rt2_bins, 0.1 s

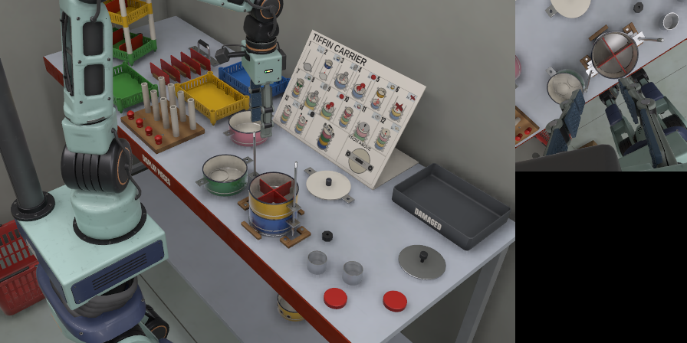R 411 -24 281, 0 1 -100, -34 -94 -1, 57. Base. Camera -271 -872 1011, 48 61 -63, 78 -62 0

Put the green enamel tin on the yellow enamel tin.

0 127 144 126 128 129 117 76 128 128 128
